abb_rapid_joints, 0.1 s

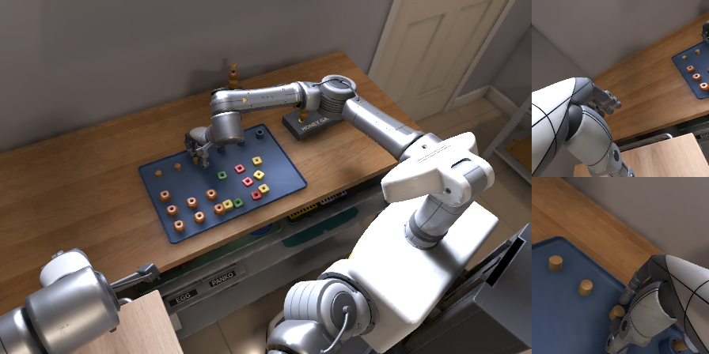R joints 80 26 -63 81 -131 78 -105, 687 77 17, 1 14 -99, 100 -6 0, 13, tips 16 30 122, 18 71 123, 7 47 79, -11 43 71. L joints 124 128 -86 109 -75 90 -172, 360 505 324, 0 0 -100, -100 0 0, 104, tips 9 10 133, 25 -112 135, 6 -113 135, -11 -113 131. Torso joints 555. Camera 33 485 967, 39 -45 -80, -69 -72 6
T_ROB_R: MoveAbsJ [79.8,26.2,-63.0,80.8,-131.5,78.4,-104.6], vmax, fine, tool0;
T_ROB_R: g_MoveTo 13.2;
T_ROB_R: Set_thumb [16.3,29.7,121.8];
T_ROB_R: Set_index [17.8,71.0,123.3];
T_ROB_R: Set_middle [6.5,47.0,79.1];
T_ROB_R: Set_ring [-10.6,43.4,71.0];
T_ROB_L: MoveAbsJ [124.2,128.4,-86.0,108.6,-74.9,90.3,-172.1], vmax, fine, tool0;
T_ROB_L: g_MoveTo 103.7;
T_ROB_L: Set_thumb [8.8,10.0,133.1];
T_ROB_L: Set_index [24.9,-112.5,134.8];
T_ROB_L: Set_middle [6.5,-112.6,135.3];
T_ROB_L: Set_ring [-11.3,-113.3,131.3];
Set_torso [555.3];

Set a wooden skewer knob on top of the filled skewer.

T_ROB_R: MoveAbsJ [79.4,26.1,-63.3,80.7,-131.9,78.0,-104.4], vmax, fine, tool0;
T_ROB_R: g_MoveTo 10.2;
T_ROB_R: Set_thumb [16.3,30.3,121.8];
T_ROB_R: Set_index [17.8,69.1,123.1];
T_ROB_R: Set_middle [6.4,47.1,78.3];
T_ROB_R: Set_ring [-10.6,43.5,70.0];
